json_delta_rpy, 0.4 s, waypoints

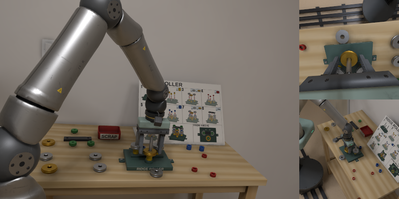R 529 -35 904, 0 0 -100, -72 69 0, 60. Base. Camera -213 -494 1319, 81 53 -25, 57 -81 12

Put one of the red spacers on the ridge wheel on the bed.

{"arm": {"position": {"x": -0.1, "y": 0.0, "z": 25.9}, "rotation": {"roll": 0.1, "pitch": 0.0, "yaw": 0.1}}, "base": {"forward": 0.1, "left": 0.0, "turn_left": 0.0}}
